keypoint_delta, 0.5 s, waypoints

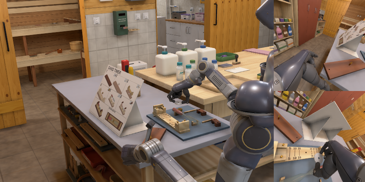R 184 583 1570, -9 99 14, -98 -12 19, 19, tips 17 23 107, 17 69 108, 6 45 65, -10 41 58, -22 41 52. L -30 646 1164, 25 64 73, 95 -1 -32, 72, tips 15 12 123, 15 -106 124, 6 -43 74, -10 -40 66, -21 -39 60. Base. Camera 1494, -1 31 95, 100 5 0

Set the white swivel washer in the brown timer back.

R386499357496499492525506469t500502499i501496498m500500500r500499501l500500500 L500500500t500500500i500501501m500500500r500500500l500500500 B500500500
